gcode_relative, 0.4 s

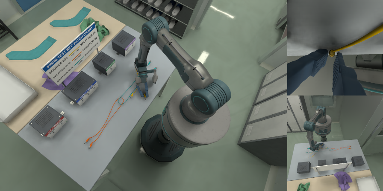R 333 -39 21, -59 64 -48, -79 -59 18, 17. Base. Camera 202 390 1082, 13 -37 -92, -86 -50 8

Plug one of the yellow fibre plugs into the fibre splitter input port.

G91 G1 X-0.6 Y-0.2 Z-3.9
